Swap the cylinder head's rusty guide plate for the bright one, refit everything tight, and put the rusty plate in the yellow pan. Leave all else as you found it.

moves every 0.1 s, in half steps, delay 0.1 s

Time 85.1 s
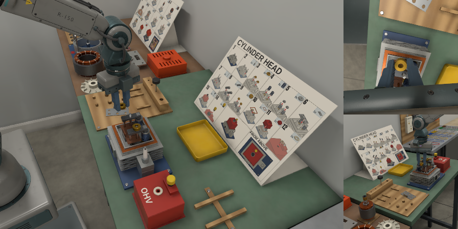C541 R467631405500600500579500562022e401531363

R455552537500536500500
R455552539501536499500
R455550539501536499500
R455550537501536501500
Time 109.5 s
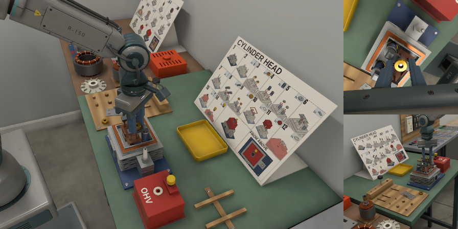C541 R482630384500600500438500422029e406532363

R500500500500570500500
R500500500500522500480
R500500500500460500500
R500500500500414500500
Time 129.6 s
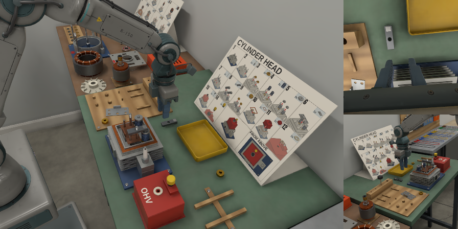C541 R498638410501600500541500409029e423541383

R453432421
R448442415
R445452409
R446468410
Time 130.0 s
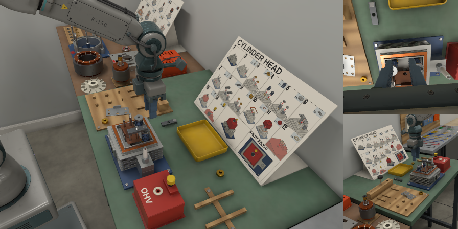C541 R488626393501600500541500409029e410534370

R461508435
R479544465
R493556487
R499542496
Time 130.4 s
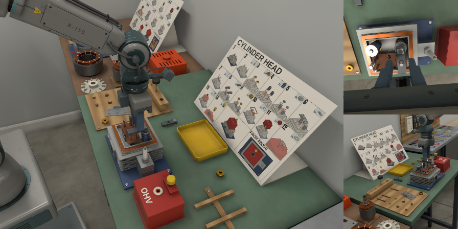C541 R483631384500600500541500409029e406532366

R499522499
hold
hold
R501500501500500500479
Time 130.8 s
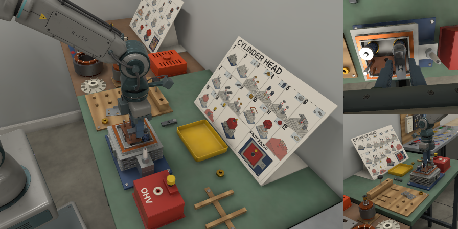C541 R482634384500600500541500409029e407533366

R501500501
hold
hold
hold
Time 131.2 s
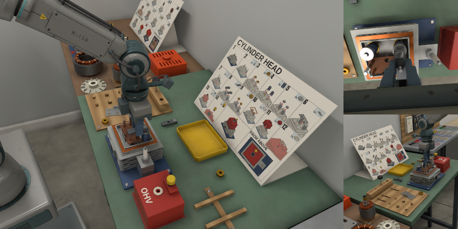C541 R483634384500600500541500409017e407533367

hold
R500482500
R503464497
R519456491
R540468484
R566504474
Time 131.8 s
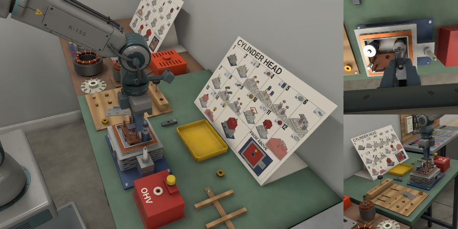C541 R485628383500600500541500409017e407532366

R579540467
R588562465
R589564463
R588564465
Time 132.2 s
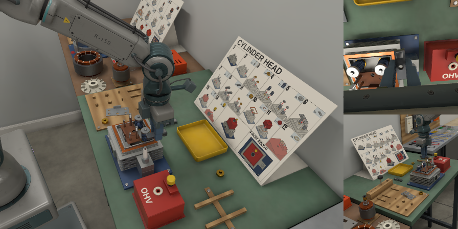C541 R501635377499600500541500409017e424539372

R588564465
R586566466
R580566466
R556570478
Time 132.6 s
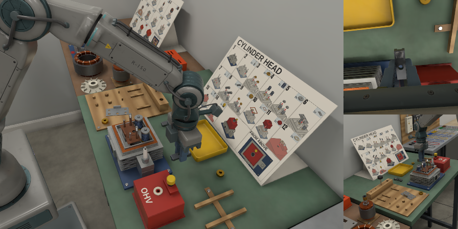C541 R518649370499600500541500409017e443550373

R527568488
R507554499
R500536500e515516510
R500518500
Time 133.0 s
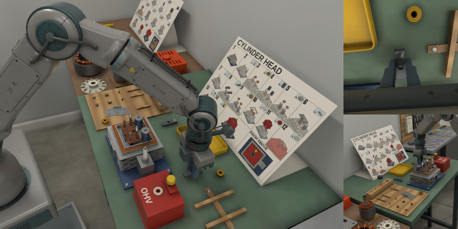C541 R524661367500600500541500409017e450556374

R499506501
hold
hold
R500500500500500500512
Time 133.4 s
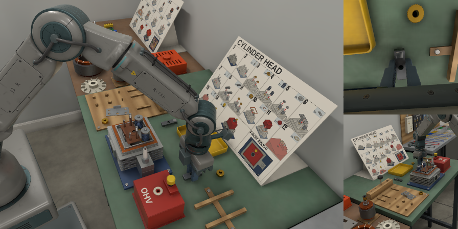C541 R524663367500600500541500409017e450556375

hold
hold
hold
R500490500
R500472500
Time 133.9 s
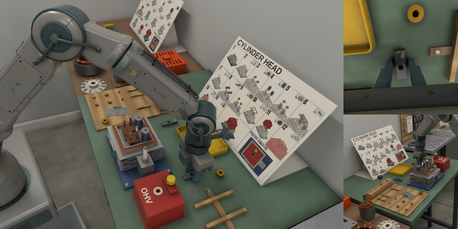C541 R524662367500600500541500409029e450556375

R494452503500504500500
R483438505500512500500
R470438512500524500488
R461450514500532500500
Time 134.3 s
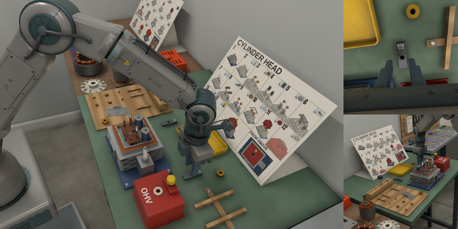C541 R521651368500600500533500406017e443551375

R457462518500538500500
R456466517500540500500
R454466518500540500500
R453466517501540501500
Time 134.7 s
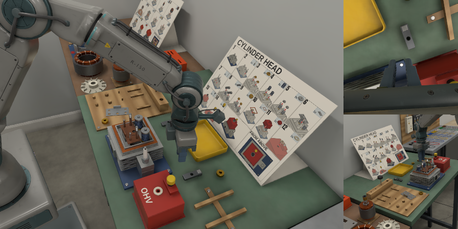C541 R512644372501600500506500400017e433545376

R454466518501538501500
R456466517500538500500
R456466517500540500500
R454468518501540501500
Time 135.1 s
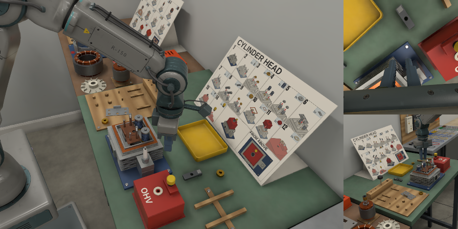C541 R503637376501600500479500402017e423539376

R454466515501540501500
R454466515500538500500
R454466518500538500500
R454470518499540501500
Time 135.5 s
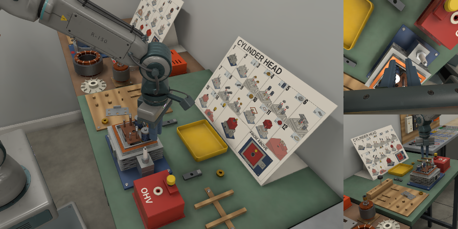C541 R493630379501600500453500412017e413535373

R454474518500540503500
R456480517501540501500
R456488517500540500500
R454492518500540500500
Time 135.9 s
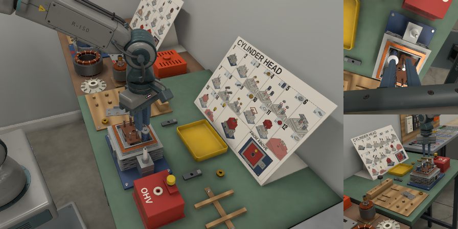C541 R484626383500600500430500429017e404532368

R454494518500538500500
R456494517501538501500
R458508517501536501500
R463530516500532500500
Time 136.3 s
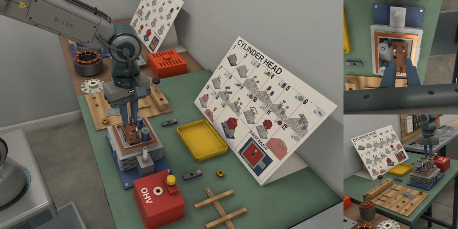C541 R475625386500600500414500450017e398531362

R474550510500524500500
R488562505
R499560501
R500546500
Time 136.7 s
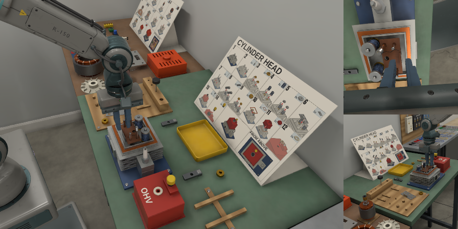C541 R472636388500600500409500459017e400531366

R500528500
R500514500
R500504500
hold
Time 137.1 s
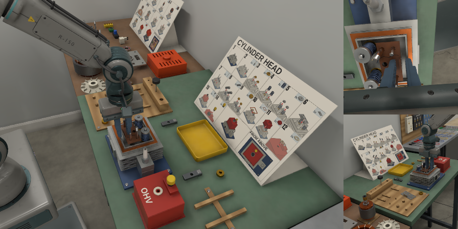C541 R472640388500600500409500459017e402532368

R500498500500500500483
hold
hold
hold
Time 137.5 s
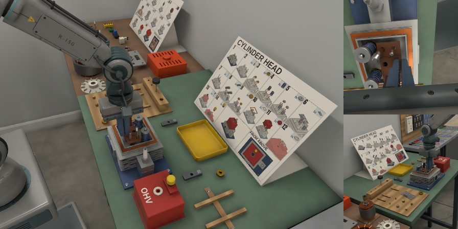C541 R472640388500600500409500459003e402532368

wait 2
R500484500
R500466500
R499452499
R501446499
R506442500500498500500
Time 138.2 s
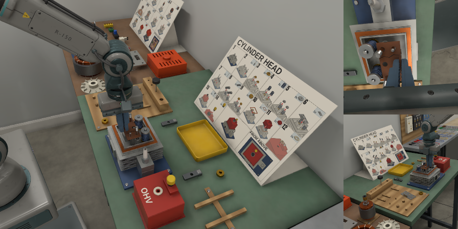C541 R472633388500600500409500459003e399531363

R518442502500496500500
R551460510500488500500
R586484518500478500500
R605506522499472499500e576528593
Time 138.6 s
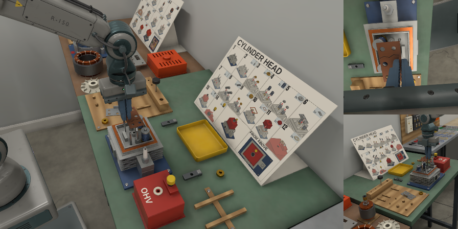C541 R478623389500600500411500454003e403532368

R611520522499472499500
R607532521500474497500
R605544519501474499500
R600552519501474499500
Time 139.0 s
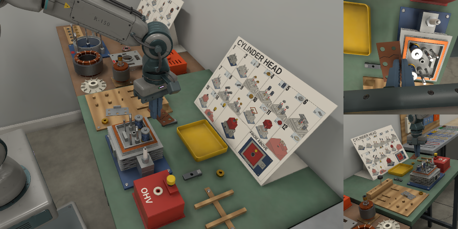C541 R500628393500600500422500438003e421541384

R597558519500476500500
R596560520499476499500
R594560519500476497500
R584560517501478499500
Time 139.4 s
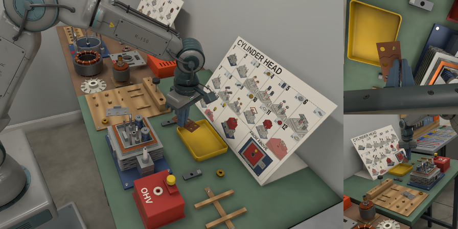C541 R520640397499600499434499425003e440554390

R567558514501484499500
R538550508
R513536505500496497500
R500520500
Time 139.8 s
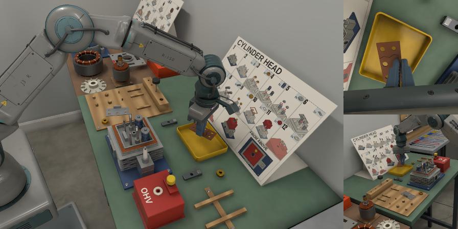C541 R531651399500600500441500419003e449563392

R499508499500500500500
hold
hold
R501510501
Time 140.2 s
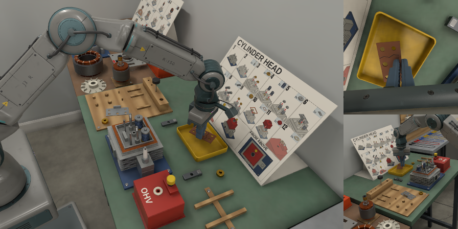C541 R531653399500600500442500419003e449563392

R503522503
R503530503
R501528501
R500524500
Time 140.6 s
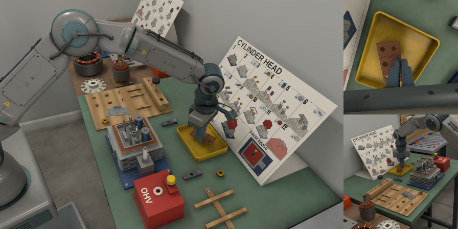C541 R532657400500600500441500419003e451565393

R500520500
R500512500
hold
hold
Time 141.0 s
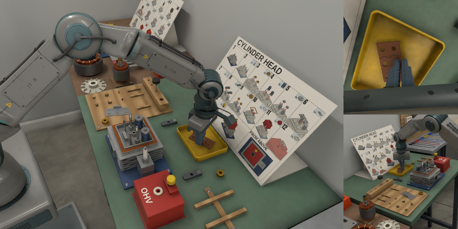C541 R532661400500600500441500419003e452566393

hold
R500498500500500500514
hold
hold
hold
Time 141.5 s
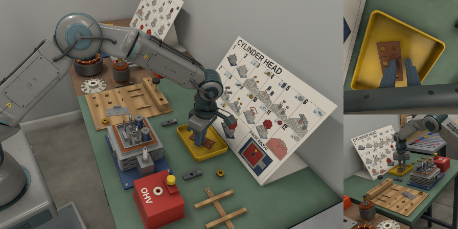C541 R532661400500600500441500419017e452566393

R500492500
R500476500
R493454504500498500500
R480438511500494500500
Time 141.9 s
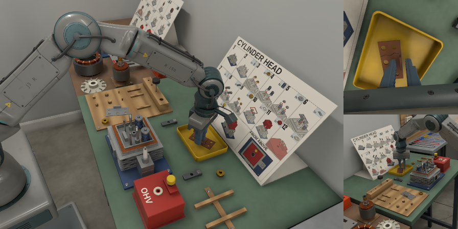C541 R532656400500600500442500419017e450564393

R457442521500488500500
R432462536500480500500
R413482548500474500500
R405492551499470501500
